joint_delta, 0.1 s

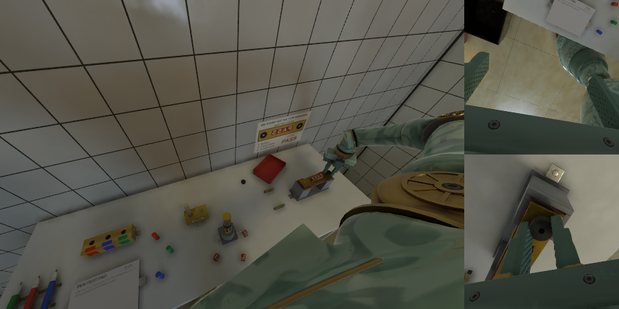R joints 60 86 -104 65 -82 55 -164, 256 -681 900, 1 0 -100, -86 -51 -1, 22. L joints 128 -11 72 80 -13 158 28, 341 457 1450, 0 0 -100, 0 -100 0, 110. Torso joints 448. Base. Head -31 45. Camera 103 -42 1487, 60 -37 -71, -52 -85 0

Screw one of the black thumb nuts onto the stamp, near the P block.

R493493498491511493501478
